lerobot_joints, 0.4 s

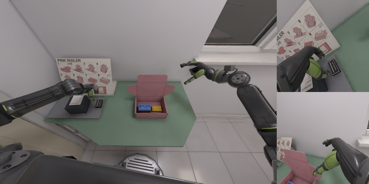R joints 41 49 -27 94 96 -45 13, 571 -190 1069, 10 79 -61, 93 14 34, 96, tips 15 -12 123, 24 106 124, 6 106 125, -10 40 66, -21 39 60. L joints 39 77 -53 115 44 -58 57, 459 378 895, 0 0 -100, -98 -19 0, 55, tips 15 -12 124, 23 -82 126, 6 -82 126, -10 -40 66, -22 -39 59. Torso joints 438. Base. Head 9 49. Camera 100 12 1404, 65 10 -75, 15 -99 0
{"right_j1.pos": 41.1, "right_j2.pos": 49.5, "right_j3.pos": -27.3, "right_j4.pos": 94.0, "right_j5.pos": 96.4, "right_j6.pos": -45.0, "right_j7.pos": 13.2, "right_grip.pos": 100, "right_thumb_x.pos": 15.0, "right_thumb_y.pos": -12.3, "right_thumb_z.pos": 123.0, "right_index_x.pos": 23.6, "right_index_y.pos": 106.1, "right_index_z.pos": 124.1, "right_middle_x.pos": 5.9, "right_middle_y.pos": 106.2, "right_middle_z.pos": 125.2, "right_ring_x.pos": -9.9, "right_ring_y.pos": 39.8, "right_ring_z.pos": 66.3, "right_little_x.pos": -21.4, "right_little_y.pos": 38.8, "right_little_z.pos": 59.7, "left_j1.pos": 39.0, "left_j2.pos": 76.9, "left_j3.pos": -53.3, "left_j4.pos": 114.8, "left_j5.pos": 44.1, "left_j6.pos": -58.5, "left_j7.pos": 56.9, "left_grip.pos": 57, "left_thumb_x.pos": 14.5, "left_thumb_y.pos": -12.4, "left_thumb_z.pos": 124.4, "left_index_x.pos": 23.4, "left_index_y.pos": -82.1, "left_index_z.pos": 125.7, "left_middle_x.pos": 5.9, "left_middle_y.pos": -81.8, "left_middle_z.pos": 125.6, "left_ring_x.pos": -9.8, "left_ring_y.pos": -40.1, "left_ring_z.pos": 65.8, "left_little_x.pos": -21.6, "left_little_y.pos": -38.9, "left_little_z.pos": 59.2, "t1.pos": 437.6, "forward.pos": 0.0, "left.pos": 0.0, "turn_left.pos": 0.0, "pan.pos": 8.5, "tilt.pos": 48.6}

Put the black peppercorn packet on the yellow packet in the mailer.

{"right_j1.pos": 41.1, "right_j2.pos": 49.5, "right_j3.pos": -27.2, "right_j4.pos": 94.0, "right_j5.pos": 96.4, "right_j6.pos": -45.0, "right_j7.pos": 13.2, "right_grip.pos": 100, "right_thumb_x.pos": 15.3, "right_thumb_y.pos": -11.8, "right_thumb_z.pos": 122.7, "right_index_x.pos": 23.6, "right_index_y.pos": 105.6, "right_index_z.pos": 124.4, "right_middle_x.pos": 6.0, "right_middle_y.pos": 106.4, "right_middle_z.pos": 125.2, "right_ring_x.pos": -10.2, "right_ring_y.pos": 40.2, "right_ring_z.pos": 67.1, "right_little_x.pos": -21.4, "right_little_y.pos": 39.1, "right_little_z.pos": 60.1, "left_j1.pos": 35.9, "left_j2.pos": 75.0, "left_j3.pos": -54.7, "left_j4.pos": 112.3, "left_j5.pos": 39.7, "left_j6.pos": -55.2, "left_j7.pos": 58.8, "left_grip.pos": 89, "left_thumb_x.pos": 14.6, "left_thumb_y.pos": 3.7, "left_thumb_z.pos": 124.4, "left_index_x.pos": 23.4, "left_index_y.pos": -97.2, "left_index_z.pos": 125.6, "left_middle_x.pos": 5.9, "left_middle_y.pos": -97.8, "left_middle_z.pos": 125.6, "left_ring_x.pos": -9.8, "left_ring_y.pos": -40.1, "left_ring_z.pos": 65.8, "left_little_x.pos": -21.4, "left_little_y.pos": -38.8, "left_little_z.pos": 59.2, "t1.pos": 437.6, "forward.pos": -0.1, "left.pos": 0.0, "turn_left.pos": 0.0, "pan.pos": 8.4, "tilt.pos": 48.7}
